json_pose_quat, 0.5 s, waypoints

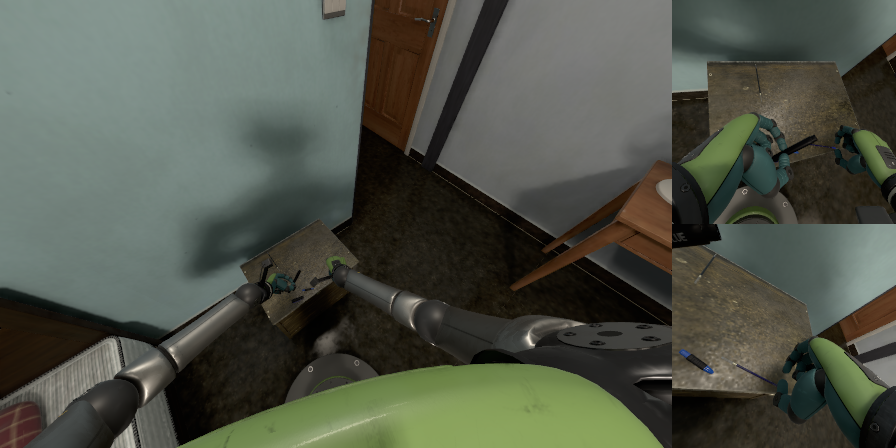R 510 -104 36, 0 0 -100, 100 1 1, 3, tips 18 34 107, 19 60 108, 6 43 75, -10 40 66, -21 39 60. L 466 52 123, -10 -77 -64, -78 -34 52, 0, tips 17 -37 106, 21 -56 108, 6 -45 62, -10 -43 56, -22 -42 51. Camera 121 -19 949, 57 -15 -81, -25 -97 0
{"right": {"position": [0.510, -0.104, 0.036], "rotation": [0.000, 0.703, 0.711, 0.003], "gripper": 0.003, "thumb": [0.018, 0.034, 0.107], "index": [0.019, 0.060, 0.108], "middle": [0.006, 0.043, 0.075], "ring": [-0.010, 0.040, 0.066], "little": [-0.021, 0.039, 0.060]}, "left": {"position": [0.466, 0.052, 0.123], "rotation": [0.401, 0.804, -0.415, 0.146], "gripper": 0.000, "thumb": [0.017, -0.037, 0.106], "index": [0.021, -0.056, 0.108], "middle": [0.006, -0.045, 0.062], "ring": [-0.010, -0.043, 0.056], "little": [-0.022, -0.042, 0.051]}}

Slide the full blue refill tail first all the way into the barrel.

{"right": {"position": [0.507, -0.102, 0.022], "thumb": [0.018, 0.033, 0.106], "ring": [-0.010, 0.040, 0.067]}, "left": {"position": [0.466, 0.052, 0.122], "rotation": [0.401, 0.804, -0.414, 0.146], "thumb": [0.018, -0.042, 0.104], "index": [0.020, -0.050, 0.104], "middle": [0.006, -0.045, 0.063], "ring": [-0.010, -0.043, 0.055]}}
